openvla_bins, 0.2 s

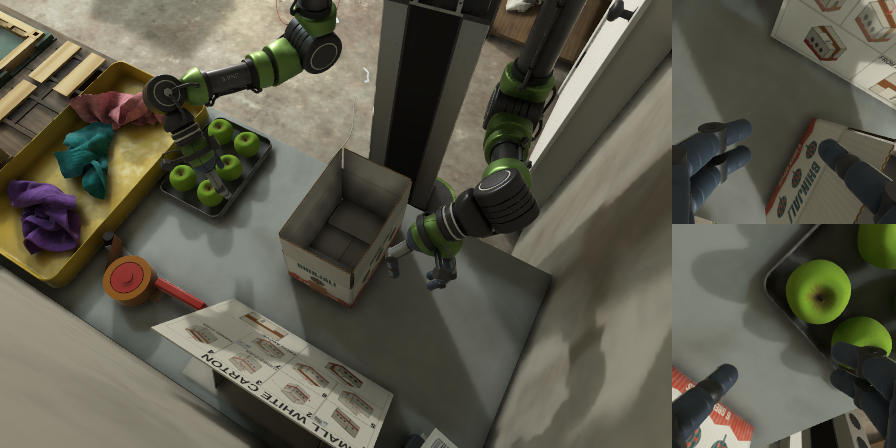R -269 -104 1092, 20 44 88, -41 -77 48, 72, tips 0 -45 146, 12 44 147, -12 43 147. L 144 94 853, -17 63 76, -98 -19 -6, 51, tips 0 36 146, 12 -33 147, -12 -33 147. Base. Camera 1062, -1 -44 -90

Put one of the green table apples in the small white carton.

107 126 138 146 123 151 161 128 126 128 128 130 128 128 130 128 128 128 128 128 128 128 58 128 122 128 128 134 128 128 134 128 128 128 128
